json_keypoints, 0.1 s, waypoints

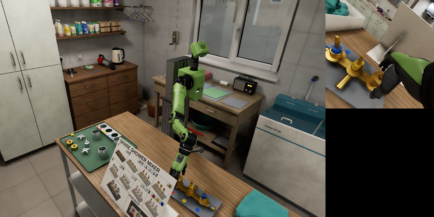R 550 -661 903, 0 0 -100, 21 -98 0, 77, tips 15 1 125, 23 97 127, 6 89 127, -12 56 112. Base. Camera 1087 -1315 1775, -64 61 -47, 68 74 3
{"arm": {"points": [549.5, -660.9, 1022.6, 539.8, -613.6, 902.5, 559.8, -708.7, 902.7], "thumb": [14.9, 0.6, 125.3], "index": [22.5, 96.6, 126.6], "middle": [5.5, 88.9, 126.6], "ring": [-11.8, 55.8, 112.1]}, "base": [0.0, 0.0, 0.000]}

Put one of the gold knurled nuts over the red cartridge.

{"arm": {"points": [549.1, -659.9, 1023.7, 537.8, -603.6, 903.5, 561.4, -717.1, 904.0], "thumb": [14.9, -11.4, 123.3], "index": [21.0, 104.8, 124.3], "middle": [4.1, 105.9, 125.5], "ring": [-13.8, 106.8, 121.1]}, "base": [0.2, 0.0, 0.000]}
